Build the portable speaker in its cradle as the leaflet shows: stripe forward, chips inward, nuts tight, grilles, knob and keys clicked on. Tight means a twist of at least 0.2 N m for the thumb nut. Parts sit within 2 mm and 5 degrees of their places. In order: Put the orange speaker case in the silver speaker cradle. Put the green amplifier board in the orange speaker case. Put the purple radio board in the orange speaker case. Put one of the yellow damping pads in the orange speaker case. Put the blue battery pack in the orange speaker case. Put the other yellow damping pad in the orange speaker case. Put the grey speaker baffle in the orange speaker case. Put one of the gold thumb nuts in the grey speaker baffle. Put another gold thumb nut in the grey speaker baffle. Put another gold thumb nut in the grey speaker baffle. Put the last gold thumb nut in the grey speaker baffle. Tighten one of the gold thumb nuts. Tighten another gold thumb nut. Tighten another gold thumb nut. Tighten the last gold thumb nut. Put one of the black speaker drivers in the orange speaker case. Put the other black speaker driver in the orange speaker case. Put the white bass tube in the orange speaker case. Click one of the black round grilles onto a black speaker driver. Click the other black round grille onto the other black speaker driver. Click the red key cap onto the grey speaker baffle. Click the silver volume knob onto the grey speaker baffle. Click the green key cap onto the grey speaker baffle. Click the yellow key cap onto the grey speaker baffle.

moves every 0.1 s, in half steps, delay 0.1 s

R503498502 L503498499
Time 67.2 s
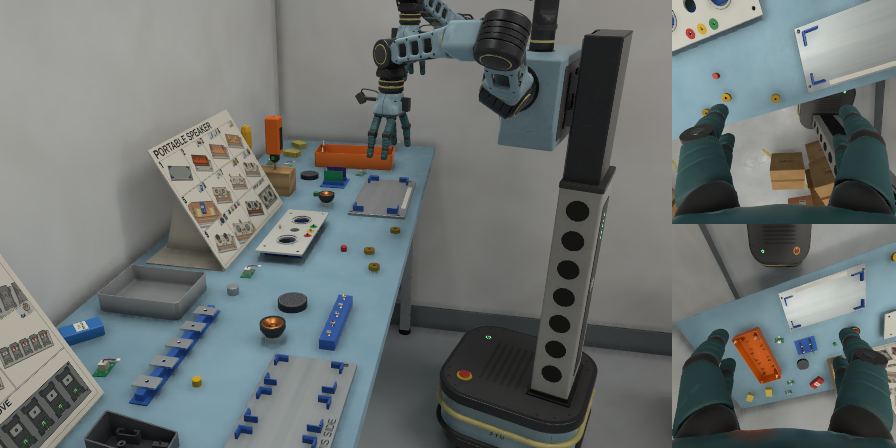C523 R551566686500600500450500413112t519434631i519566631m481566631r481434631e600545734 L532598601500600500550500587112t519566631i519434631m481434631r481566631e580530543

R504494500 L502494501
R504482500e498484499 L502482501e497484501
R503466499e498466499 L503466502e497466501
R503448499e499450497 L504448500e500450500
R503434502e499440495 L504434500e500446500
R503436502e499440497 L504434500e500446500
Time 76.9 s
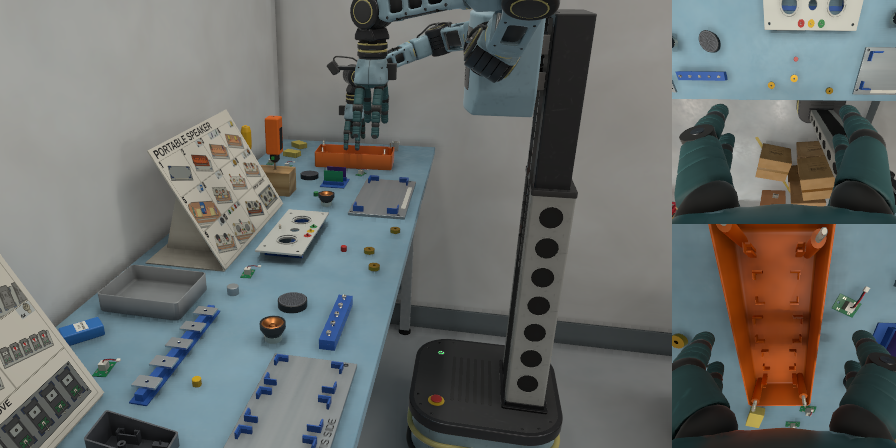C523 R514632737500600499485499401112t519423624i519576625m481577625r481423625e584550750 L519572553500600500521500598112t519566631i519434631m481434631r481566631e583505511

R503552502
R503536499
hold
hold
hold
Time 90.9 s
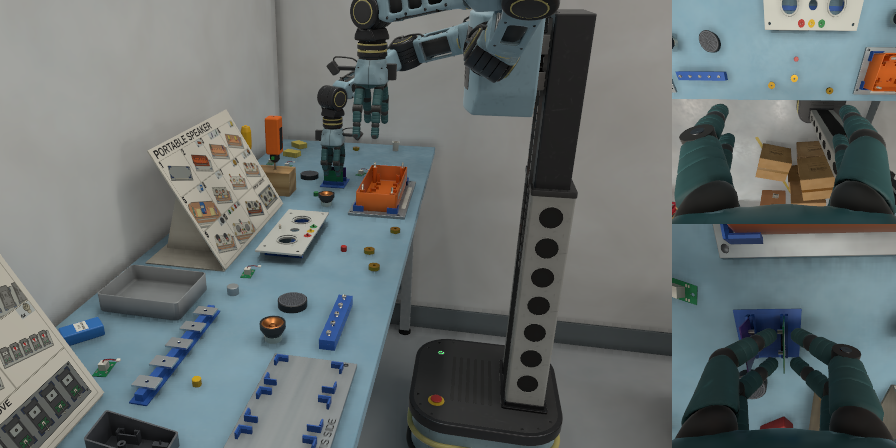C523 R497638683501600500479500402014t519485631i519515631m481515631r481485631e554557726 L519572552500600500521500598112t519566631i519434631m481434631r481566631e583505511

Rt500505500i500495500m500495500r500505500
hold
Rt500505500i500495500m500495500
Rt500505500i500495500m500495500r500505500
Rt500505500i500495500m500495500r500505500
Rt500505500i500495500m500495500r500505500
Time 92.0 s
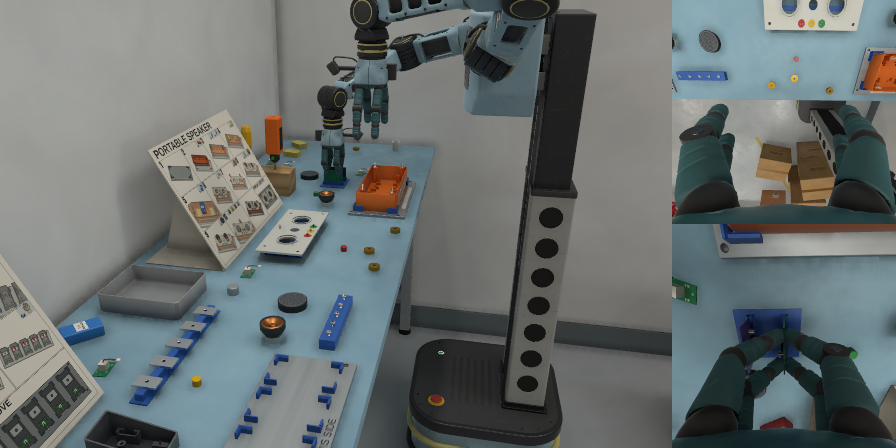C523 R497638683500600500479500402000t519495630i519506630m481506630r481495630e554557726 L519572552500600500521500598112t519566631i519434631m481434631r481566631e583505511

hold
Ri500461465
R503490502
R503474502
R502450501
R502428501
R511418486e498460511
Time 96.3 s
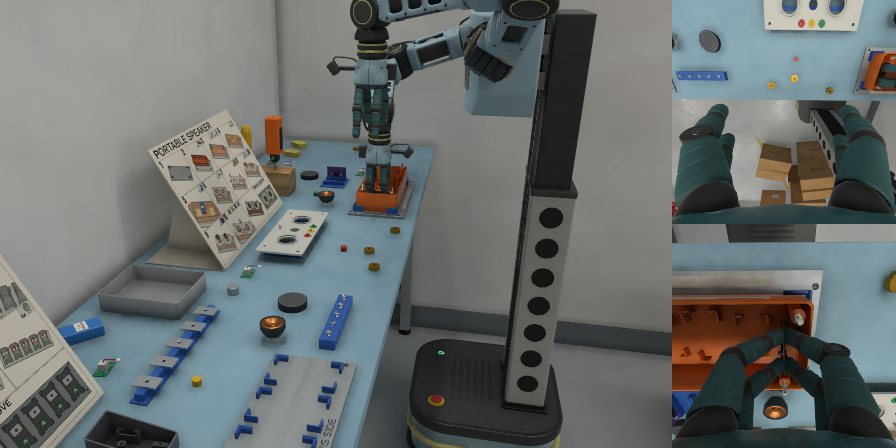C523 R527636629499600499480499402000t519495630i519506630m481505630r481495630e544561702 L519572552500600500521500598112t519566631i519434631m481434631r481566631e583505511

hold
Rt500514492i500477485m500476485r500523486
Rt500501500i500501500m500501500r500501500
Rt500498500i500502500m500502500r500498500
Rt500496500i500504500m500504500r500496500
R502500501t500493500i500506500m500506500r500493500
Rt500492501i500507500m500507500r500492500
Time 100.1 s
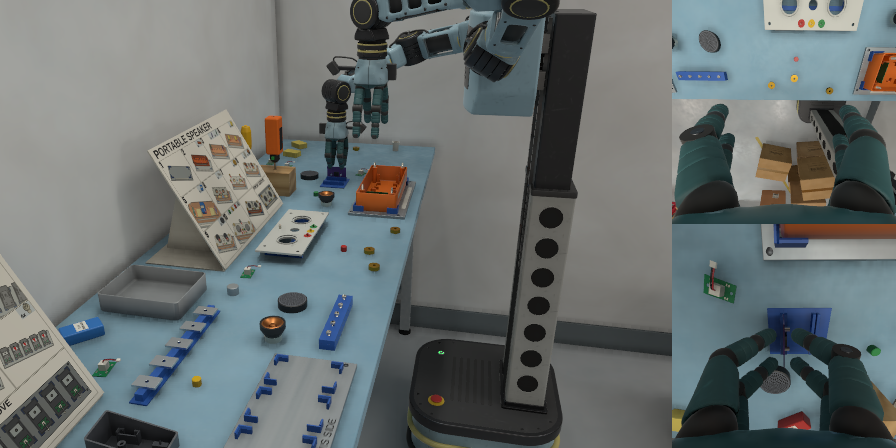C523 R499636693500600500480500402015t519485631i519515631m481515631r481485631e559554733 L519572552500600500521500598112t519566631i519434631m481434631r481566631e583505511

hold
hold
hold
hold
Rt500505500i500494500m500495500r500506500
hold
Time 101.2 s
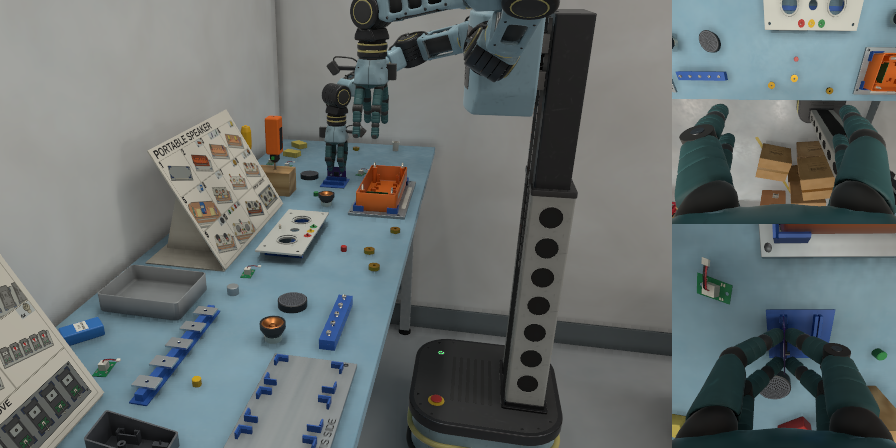C523 R499638693500600500480500402000t519493632i519508632m481508632r481493632e559555733 L519572552500600500521500598112t519566631i519434631m481434631r481566631e583505511

Rt500517489i500472482m500474483r500527482
Rt500527480i500460466m500461467r500539466
Rt500528478i500459462m500460463r500541462
Rt500527480i500460463m500461465r500540463
hold
Rt500527481i500460464
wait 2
R503482499
R503462499
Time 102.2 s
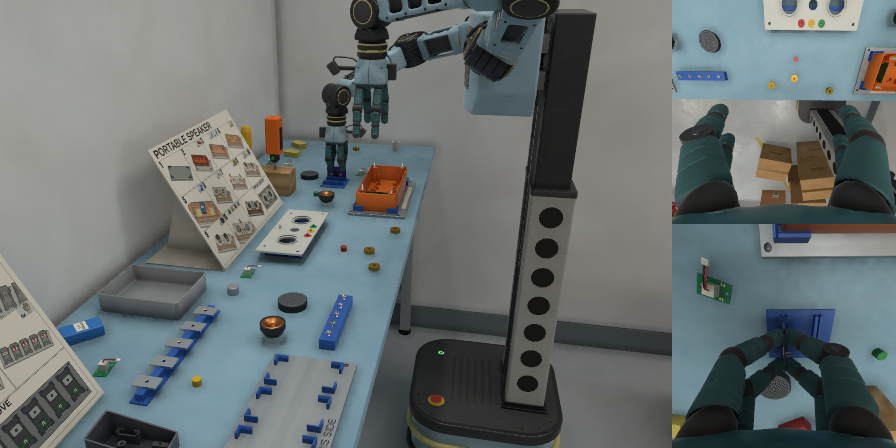C523 R499639693500600500480500402000t519495629i519506631m481506630r481495631e559555733 L519572552500600500521500598112t519566631i519434631m481434631r481566631e583505511

R503436499
R505416499e508458519
R527400490
R553400478
R588424462
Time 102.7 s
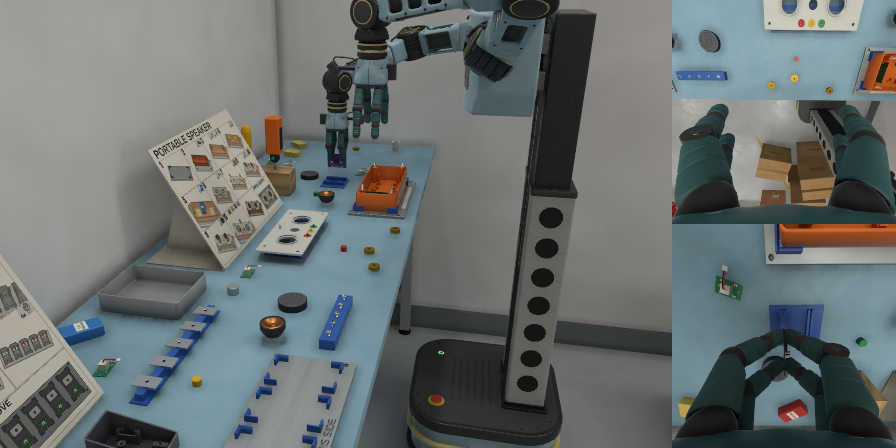C523 R500626693499600500480500402000t519495629i519506631m481506630r481495631e560550736 L519572552500600500521500598112t519566631i519434631m481434631r481566631e583505511

R616456451
R635482443
R641496440
R638510441499502497500e525504517
R626524445
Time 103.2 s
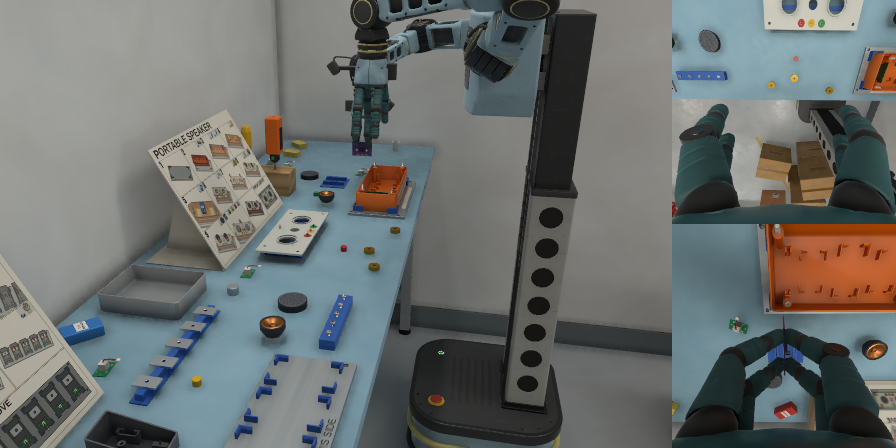C523 R521617684499600501480500402000t519495629i519506631m481506630r481495631e568546743 L519572552500600500521500598112t519566631i519434631m481434631r481566631e583505511

R591544461
R556558477
R526550492t500526482i500460463m500461464
R511530497
hold
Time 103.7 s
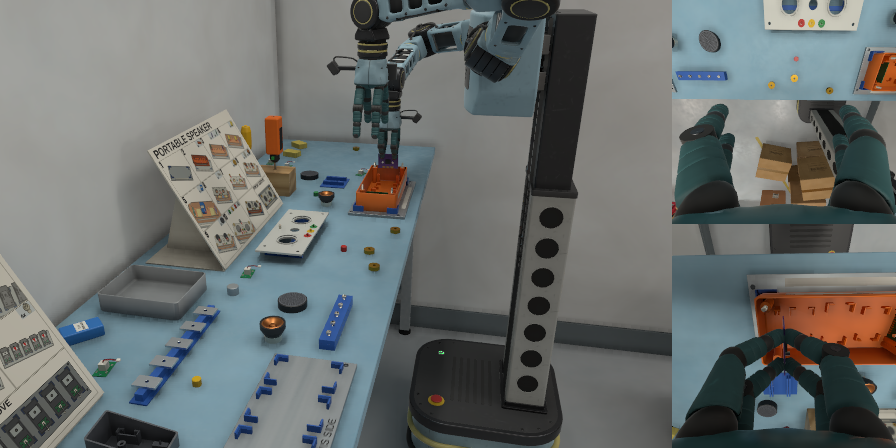C523 R538625676500600500479500402000t519495629i519506631m481506630r481495631e570550743 L519572552500600500521500598112t519566631i519434631m481434631r481566631e582505511

hold
hold
hold
R500506512496500502500
R501512522495500504500
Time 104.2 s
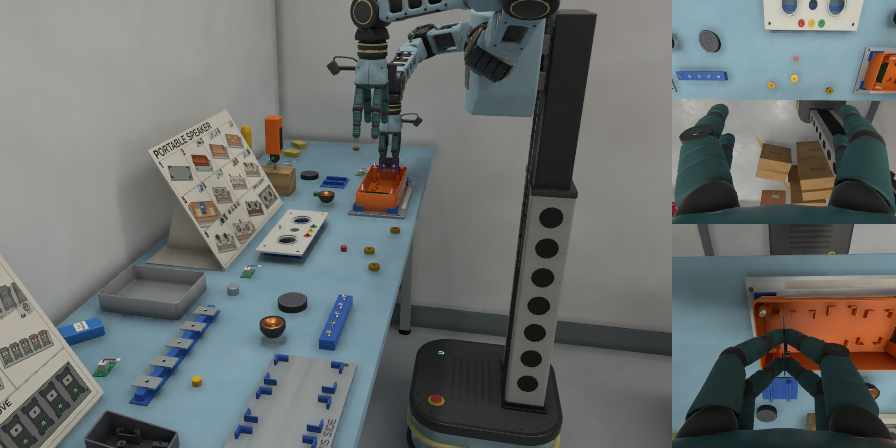C523 R539626676500600500479500402000t519495629i519506631m481506630r481495631e570551743 L519572552500600500521500598112t519566631i519434631m481434631r481566631e583505511

R502512520495500504500
R503508514
R501512505
R501520503
R502518501
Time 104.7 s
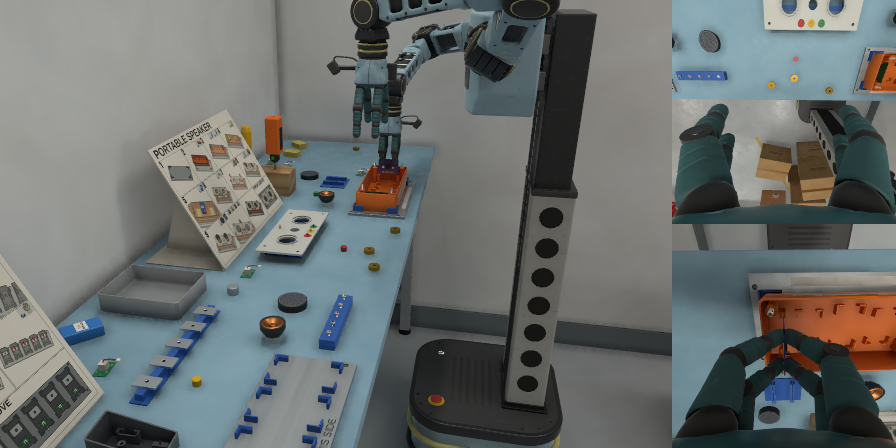C523 R538629679498600498479497402000t519495629i519506631m481506630r481495631e573551745 L519572553500600500521500598112t519566631i519434631m481434631r481566631e583505511

hold
hold
hold
hold
R502510501
R502520501
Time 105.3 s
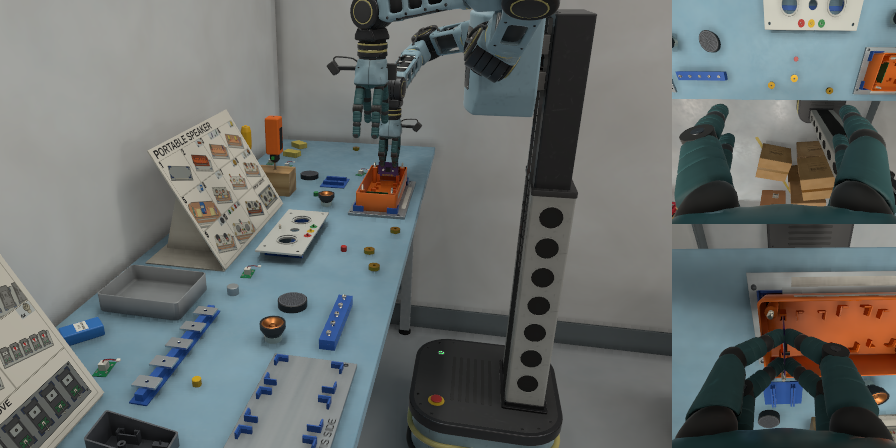C523 R538631679498600498479497402000t519495629i519506631m481506630r481495631e573552745 L519572552500600500521500598112t519566631i519434631m481434631r481566631e583505511

R502528501
R503530499
R503522499
Rt500525483r500540463
hold
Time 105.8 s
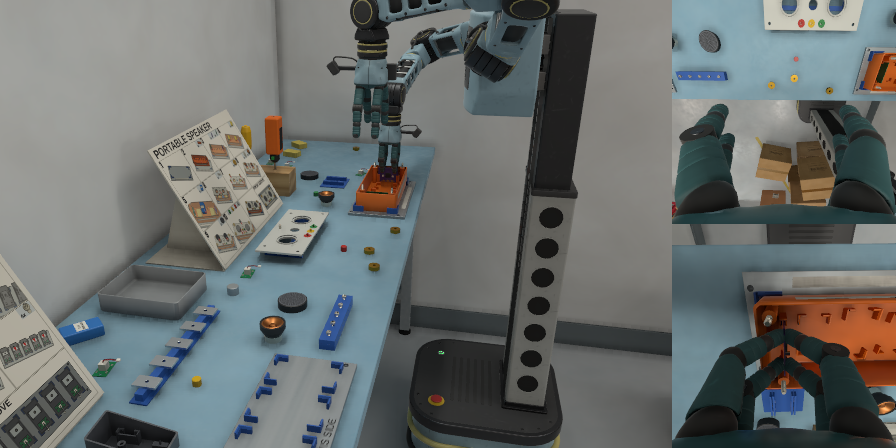C523 R538636679498600498479497402000t519495629i519506631m481506630r481495631e573554744 L519572552500600500521500598112t519566631i519434631m481434631r481566631e583505511

hold
hold
Rt500514493i500476485m500476485r500524485
Rt500501500i500501500m500499500r500499500
Rt500498500i500502500m500502500r500498500
Rt500496500i500504500m500504500r500496500
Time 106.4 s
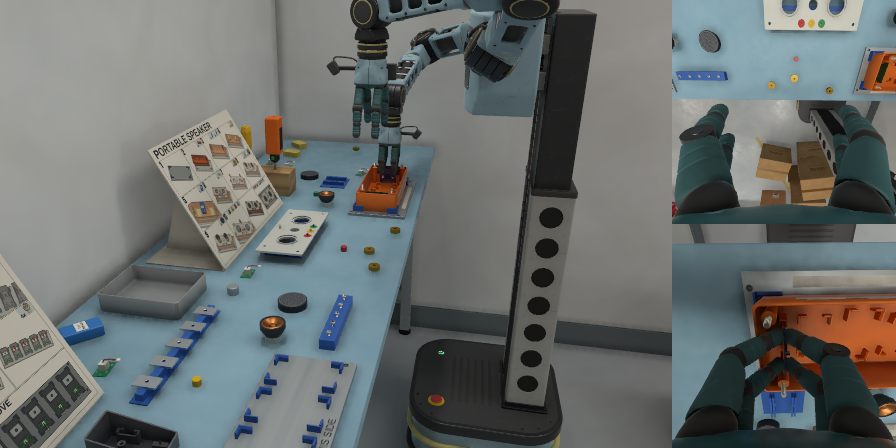C523 R538636679498600498479497402000t519494630i519507631m481507631r481493631e573554744 L519572552500600500521500598112t519566631i519434631m481434631r481566631e583505511

Rt500493500i500507500m500507500r500492500
Rt500491501i500507500m500507500r500491500
Rt500491501i500505500m500505500r500491500
Rt500492501r500493500
R501486505t500492501r500494500
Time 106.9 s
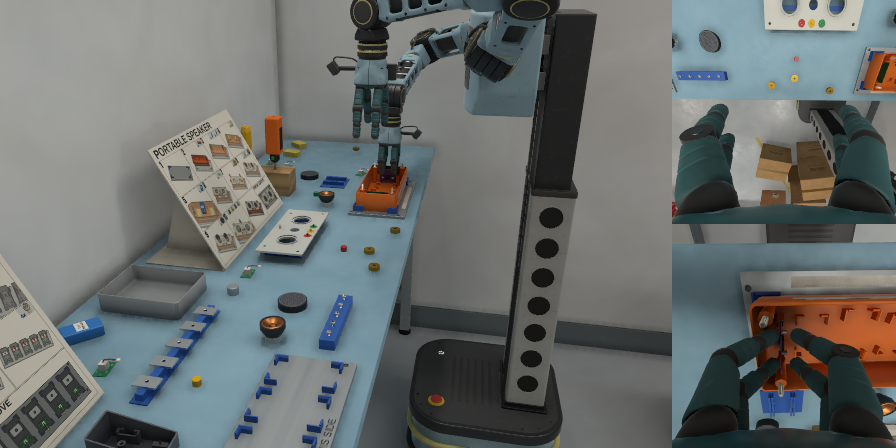C523 R538636678498600498479497402012t519487630i519515631m481515631r481487630e572554744 L519572552500600500521500598112t519566631i519434631m481434631r481566631e583505511

R502460508r500494501
R504448533500506500500t500498501i500497499m500497499r500500501
R502458574500518500500t500507498i500489496m500490496r500511497
R505478613500528500500t500516495i500480491m500480491r500522491
R504492638500534500500t500520491i500473485m500473485r500528485
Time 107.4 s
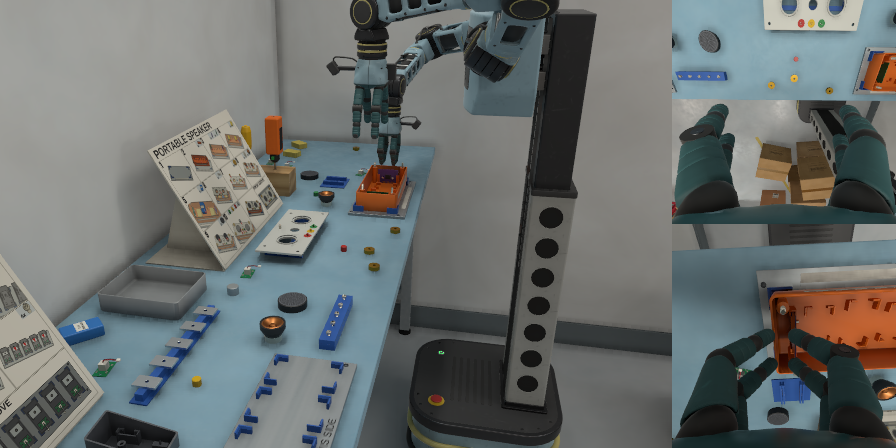C523 R538629685498600498474497404008t519486630i519510629m481510629r481488630e577551747 L519572552500600500521500598112t519566631i519434631m481434631r481566631e582505511

R504500649501536498500t500496502i500509503m500508503r500494503
R505502655501538498500
R505504655501538498500
R506504653501538498500
R504504652503538499500
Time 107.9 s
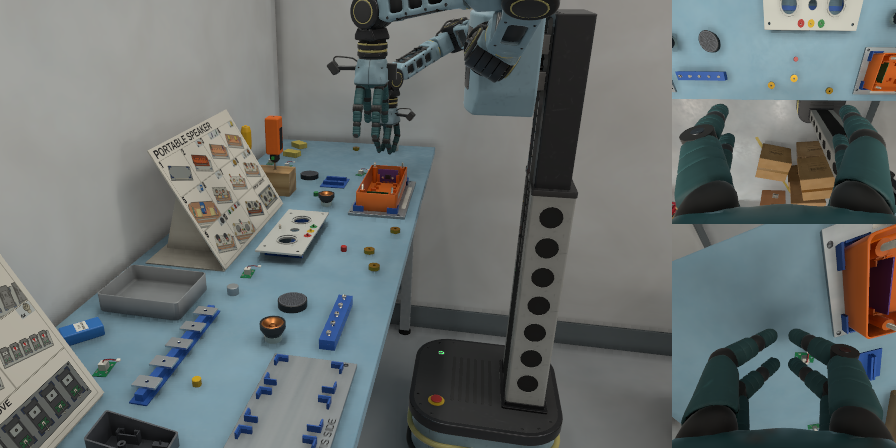C523 R538629715499600498450497413012t519485631i519514630m481513630r481487631e598546754 L519572553500600500521500598112t519566631i519434631m481434631r481566631e583505511

R504504652503538499500
R505504655503538499500r500499500
R505504655503538499500
R505504655503538499500
R503502654503538499500
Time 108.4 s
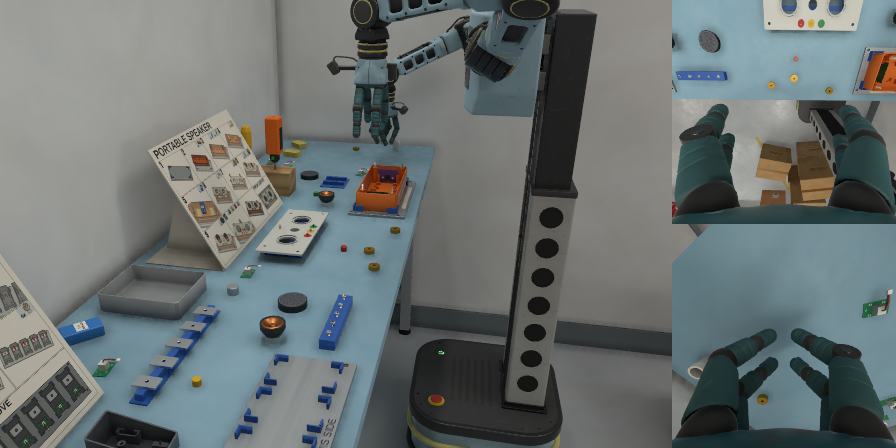C523 R539630746499600498429498429014t519485631i519515631m481514631r481485631e608544755 L519572553500600500521500598112t519566631i519434631m481434631r481566631e582505511

R504502652503538499500
R504504652503538499500e475500503
R503504642503536499500
R502502625504532500500
R501500592504524500500
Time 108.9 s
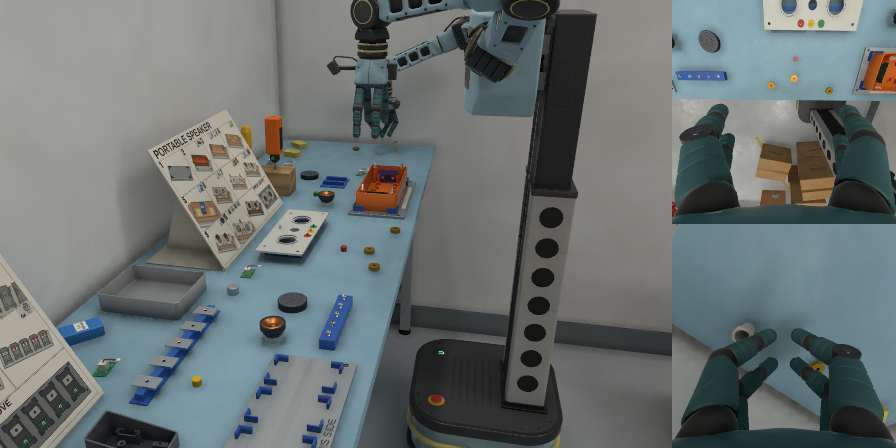C523 R539632777500600499413499450014t519485631i519515631m481515631r481485631e606544755 L519572553500600500521500598112t519566631i519434631m481434631r481566631e583505511

R500498554
hold
hold
hold
hold
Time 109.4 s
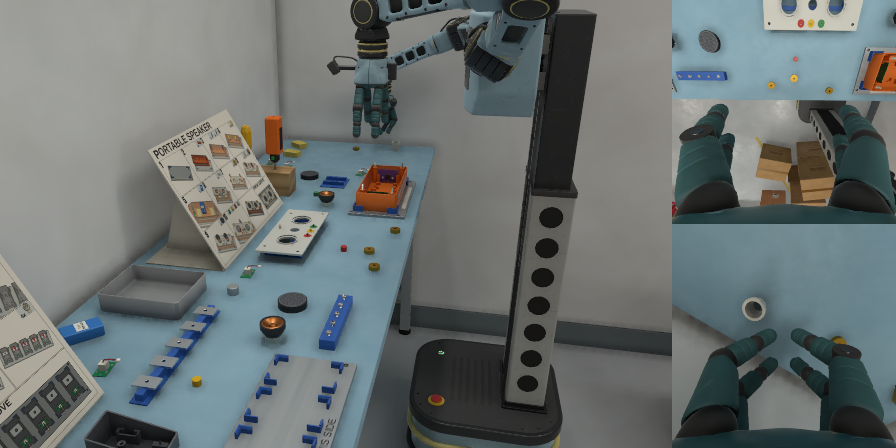C523 R539632786500600500410500457014t519485631i519515631m481515631r481485631e602545755 L519572553500600500521500598112t519566631i519434631m481434631r481566631e583505511

hold
hold
hold
R502498497
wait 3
R501500498 B503498502
B511493509
B523486519
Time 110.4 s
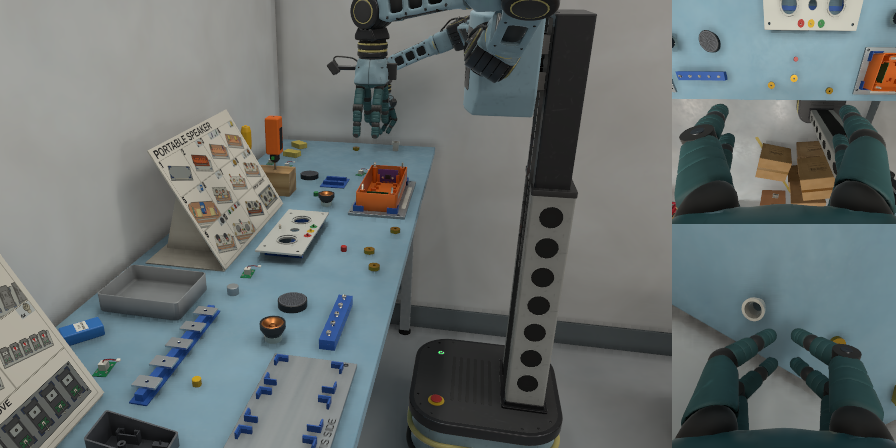C523 R539631786499600501410500457014t519485631i519515631m481515631r481485631e602545755 L519572553500600500520500598112t519566631i519434631m481434631r481566631e582505512

B534480528
B543474535
B550471539
B553469541
B552470541
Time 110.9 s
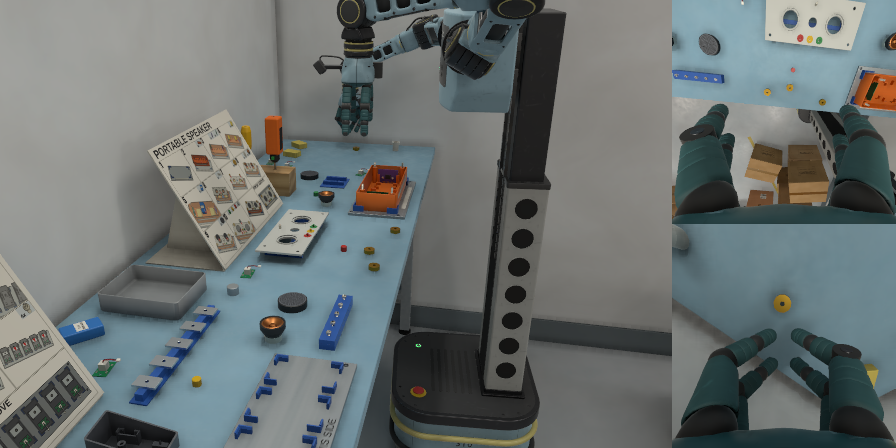C523 R505632792499600500415500448014t519485631i519515631m481515631r481485631e571545768 L511572558500600500510500600112t519566631i519434631m481434631r481566631e578505524

B547472539
B541476534
B532481526
B520488516
B508495507
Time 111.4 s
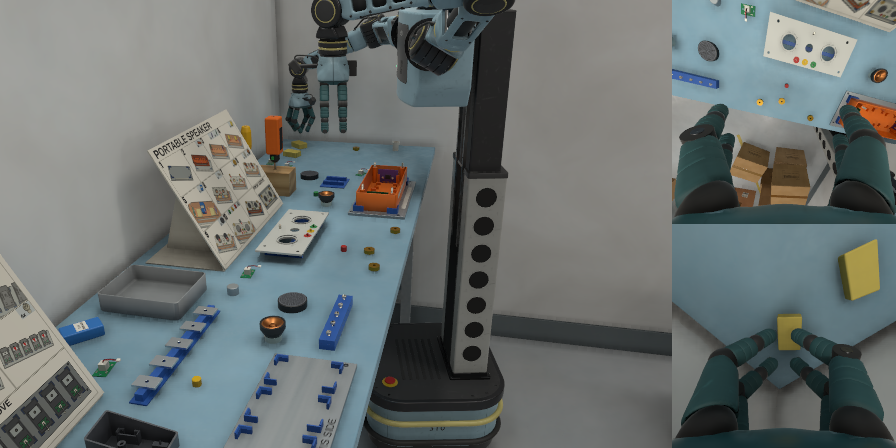C523 R462632794500600500423500437014t519485631i519515631m481515631r481485631e531545779 L499572563500600500496500600112t519566631i519434631m481434631r481566631e571505538

hold
hold
hold
R496502500
hold
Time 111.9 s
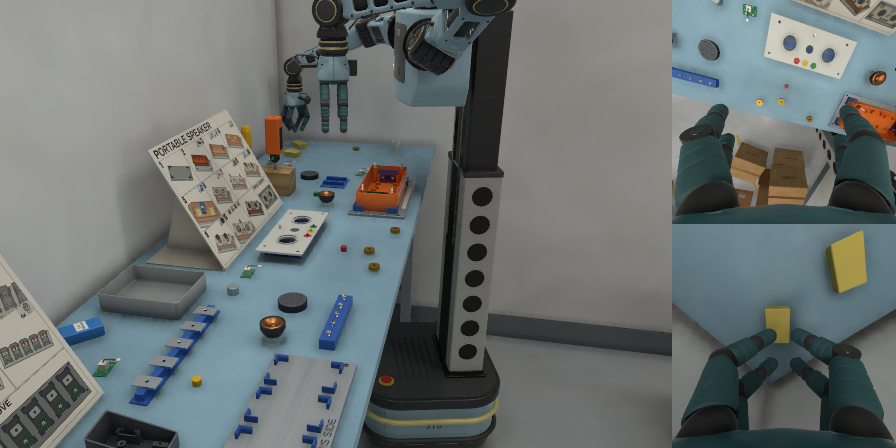C523 R459631793499600500423500436014t519485631i519515631m481515631r481485631e528545780 L499572563500600500495500600112t519566631i519434631m481434631r481566631e570505539

hold
hold
hold
hold
hold
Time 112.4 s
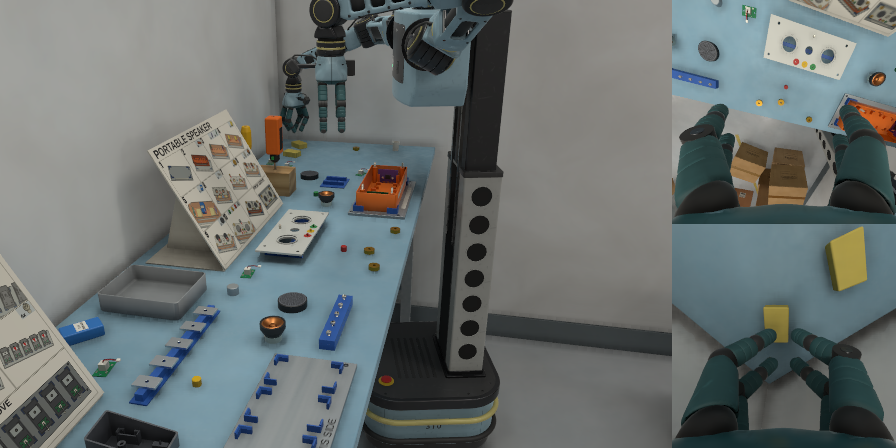C523 R459632794499600500423500436014t519485631i519515631m481515631r481485631e527545780 L498572563500600500495500600112t519566631i519434631m481434631r481566631e570505539

hold
Rt500488500i500512500m500513500r500487500
Rt500480500i500520500m500521500r500480500
hold
hold
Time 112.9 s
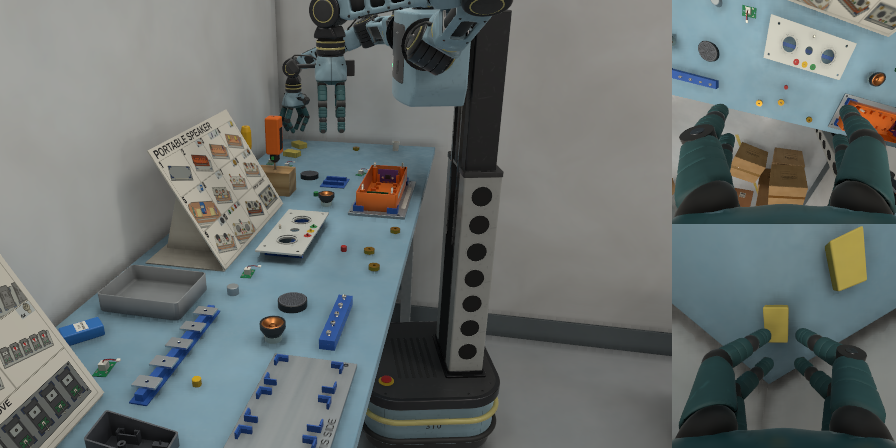C523 R458632794500600500423500436032t519475631i519523631m481523631r481476632e527545780 L498572563500600500495500600112t519566631i519434631m481434631r481566631e570505539

Rm500505500
hold
R507510500
R517532499
R523550497500502500500
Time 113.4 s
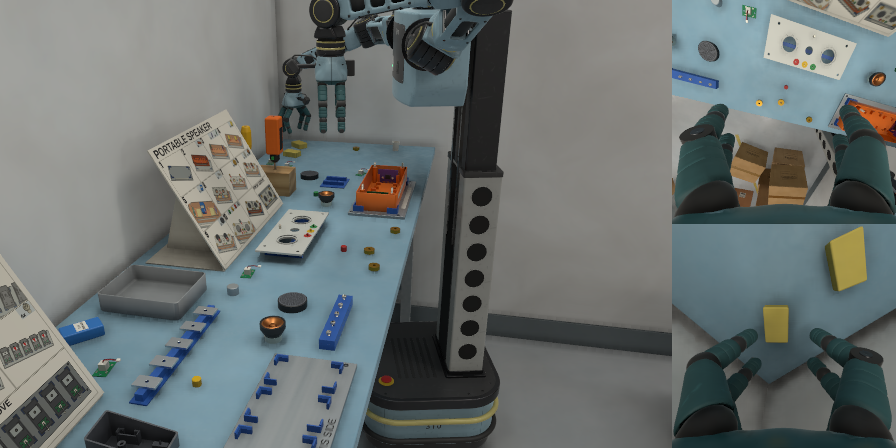C523 R459632794499600500423500436053t519465631i519535631m481535631r481465631e527545780 L498572563500600500495500600112t519566631i519434631m481434631r481566631e570505539

R523560497
R518556497
R513548498
R507532500500500500500
R503518499
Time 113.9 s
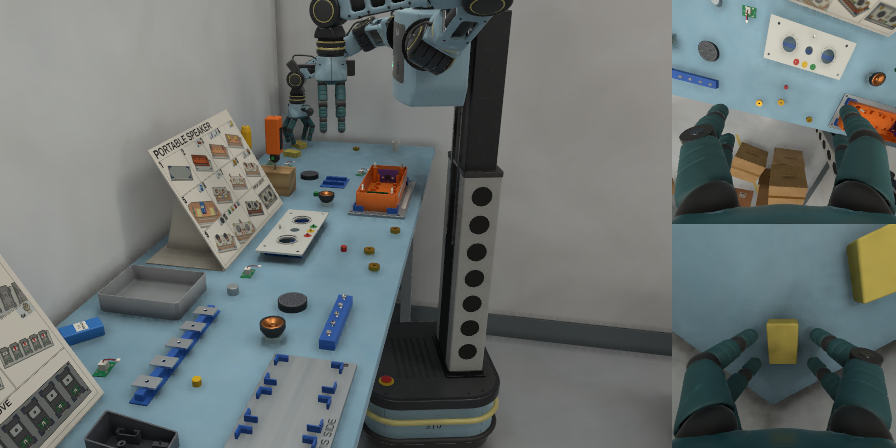C523 R462643793500600500423500436054t519465631i519535631m481535631r481465631e526548779 L498572563500600500495500600112t519566631i519434631m481434631r481566631e570505539

hold
hold
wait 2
Rt500505500i500495500m500495500r500505500
hold
Rt500505500i500495500m500495500r500505500
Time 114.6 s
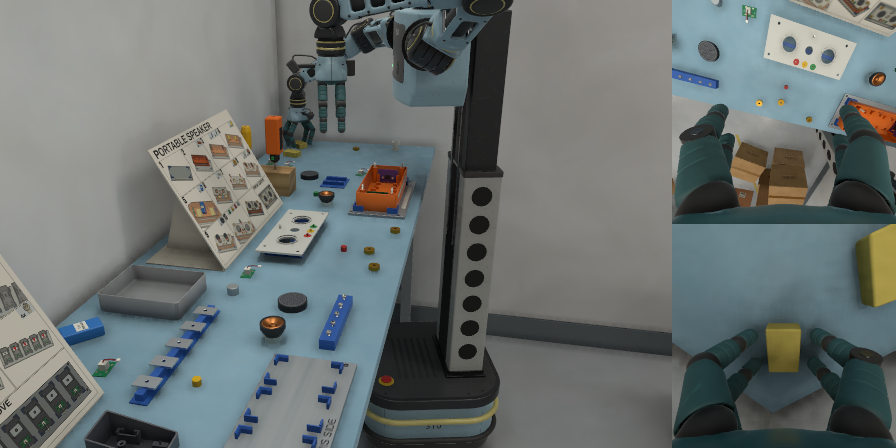C523 R462645793500600500423500436052t519466631i519534631m481535631r481466631e525549778 L498572563500600500495500600112t519566631i519434631m481434631r481566631e570505539

Rt500505500i500495500m500495500r500505500
Rt500505500i500495500m500495500r500505500
Ri500495500m500495500r500505500
Rt500505500i500495500m500495500r500506500
Rt500504500i500495500m500495500r500506500
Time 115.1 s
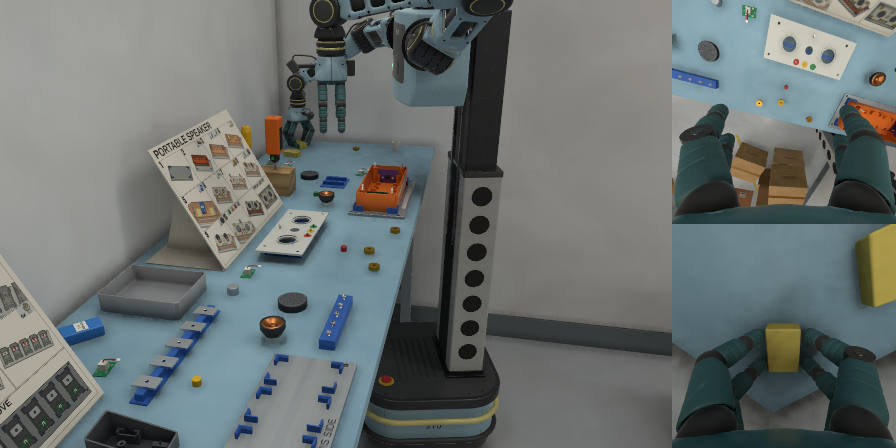C523 R462645793500600500423500436037t519474631i519527631m481527631r481473631e525549778 L498572563500600500495500600112t519566631i519434631m481434631r481566631e570505539

Rt500504500i500495500m500495500r500506500
Rt500505498i500490497m500490497r500510497
Rt500518493i500471488m500471488r500528488
Rt500529486i500457475m500457474r500543474
Rt500531485i500454471m500454471r500546470
hold
